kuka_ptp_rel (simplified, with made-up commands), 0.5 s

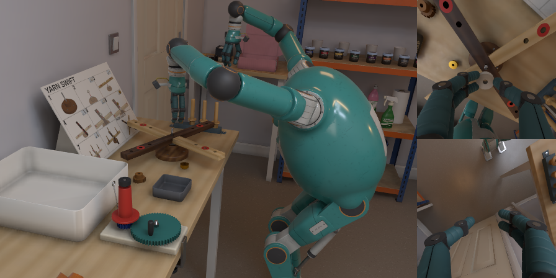R joints 151 96 -89 107 120 -108 -19, 419 -320 237, 1 1 -100, 41 91 1, 42, tips 0 -30 145, 12 29 147, -12 29 147. L joints 132 81 -83 103 -69 96 -8, 496 249 144, 0 1 -100, 50 -87 -1, 23, tips 0 20 145, 12 -20 146, -12 -20 146. Torso joints 361. Base. Camera 78 1530 617, 21 -90 -38, -97 -25 6

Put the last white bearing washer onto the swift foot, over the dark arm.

R: GRIP(42.0)
L: PTP_REL {A1 -1.25, A2 -0.13, A3 -0.33, A4 -0.76, A5 -0.99, A6 -0.98, A7 -1.10}
L: GRIP(7.9)
